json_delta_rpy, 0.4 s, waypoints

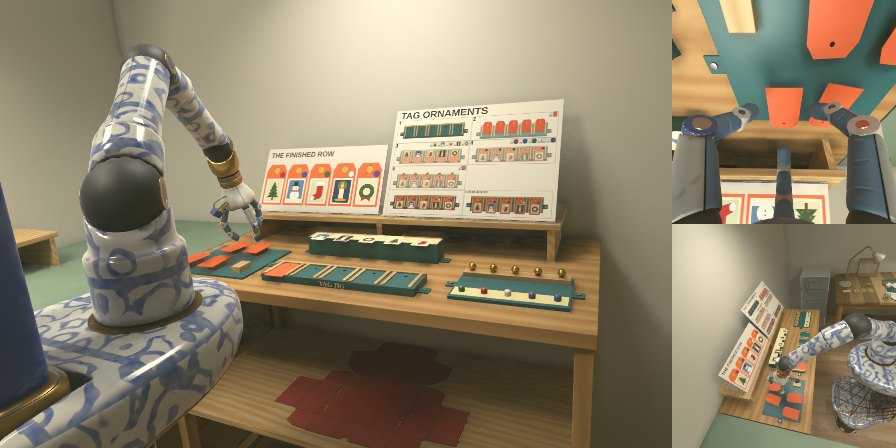R 630 247 925, 31 -2 -95, 48 86 14, 65, tips 0 -40 146, 35 20 147, -34 20 147. Base. Camera -402 -580 1248, 85 46 -24, 46 -89 -9

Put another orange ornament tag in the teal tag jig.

{"arm": {"position": {"x": -1.1, "y": 0.2, "z": -36.0}, "rotation": {"roll": 0.1, "pitch": -0.1, "yaw": 0.0}, "thumb": {"thumb_x": 0.0, "thumb_y": -0.4, "thumb_z": -0.2}, "index": {"index_x": 0.9, "index_y": -0.3, "index_z": 0.2}, "middle": {"middle_x": -0.1, "middle_y": 0.4, "middle_z": -0.7}}}
